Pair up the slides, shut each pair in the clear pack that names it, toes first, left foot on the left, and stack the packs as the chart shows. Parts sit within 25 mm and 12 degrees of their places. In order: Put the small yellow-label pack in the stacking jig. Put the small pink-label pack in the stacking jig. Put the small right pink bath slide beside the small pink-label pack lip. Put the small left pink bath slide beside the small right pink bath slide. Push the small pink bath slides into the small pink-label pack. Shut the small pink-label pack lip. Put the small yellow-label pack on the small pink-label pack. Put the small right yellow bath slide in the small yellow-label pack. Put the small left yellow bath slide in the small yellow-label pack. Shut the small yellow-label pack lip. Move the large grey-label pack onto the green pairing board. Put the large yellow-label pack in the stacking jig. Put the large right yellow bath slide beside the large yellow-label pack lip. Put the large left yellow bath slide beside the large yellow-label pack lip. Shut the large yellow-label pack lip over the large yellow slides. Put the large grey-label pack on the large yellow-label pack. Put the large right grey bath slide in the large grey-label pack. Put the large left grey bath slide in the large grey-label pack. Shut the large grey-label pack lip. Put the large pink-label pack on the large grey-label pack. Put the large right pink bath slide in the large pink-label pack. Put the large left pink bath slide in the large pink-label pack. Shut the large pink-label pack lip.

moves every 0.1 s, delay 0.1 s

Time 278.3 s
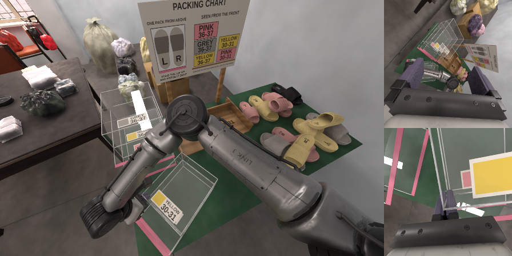C552 R457638274529589536578500438002e500561306 L415503276494576564544444570094e393520188 E464552

R506461504500499499500
R517468513500496499500
R529477522500493499500e531476520
R538485529500492500500
R543489533500491500500
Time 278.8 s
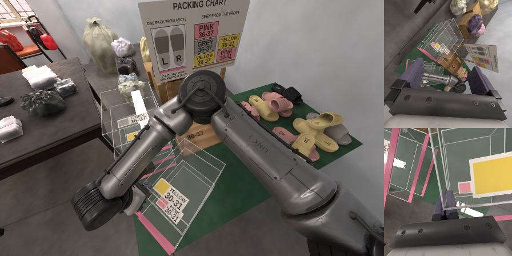C552 R464622280527588538582500442002e509551312 L415503276494576564545444570094e394520188 E464552

R544494535500489499500
R543498536500488499500
R542501538500487499500e556494520
R541502539501486499500e559495517
R539505540501485499500e562498514
